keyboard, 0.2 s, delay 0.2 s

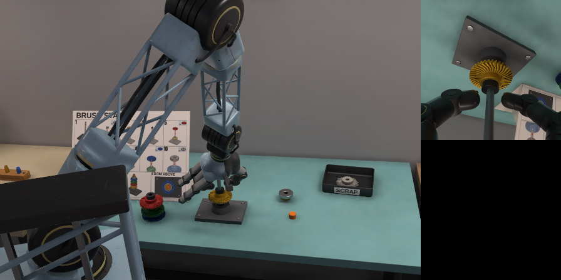R -44 870 1342, -8 89 45, -98 1 -20, 29, tips 0 -27 158, 30 120 161, 0 25 160, -30 116 164. Camera 975, -4 47 88, 100 8 0

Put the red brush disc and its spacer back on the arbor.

> ring 0 1 0
